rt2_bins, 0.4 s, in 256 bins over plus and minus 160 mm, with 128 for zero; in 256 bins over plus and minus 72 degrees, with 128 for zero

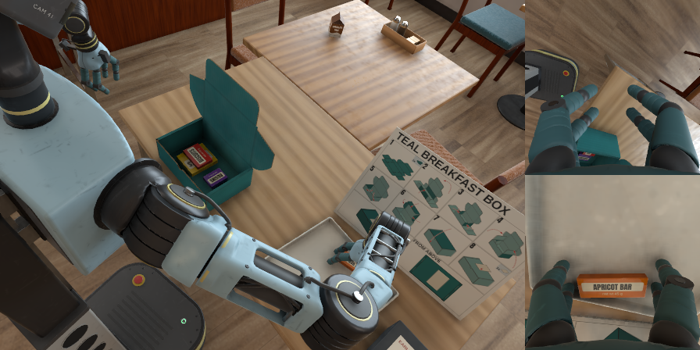R 426 -501 20, 0 0 -100, -2 100 0, 112, tips 18 -65 131, 19 66 131, -19 65 131, -19 -66 131. L 377 380 151, 14 0 -99, 93 34 13, 39, tips 19 28 131, 19 -28 131, -19 -28 131, -19 28 131. Base. Camera -73 -446 899, 53 29 -80, 60 -79 11

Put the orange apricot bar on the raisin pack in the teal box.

0 128 128 128 128 128 128 65 128 135 128 128 121 128 128 121 128 128 135 128 128 128 128 128 128 128 165 128 128 128 128 128 128 128 128 128 128 128 128 128 128 128
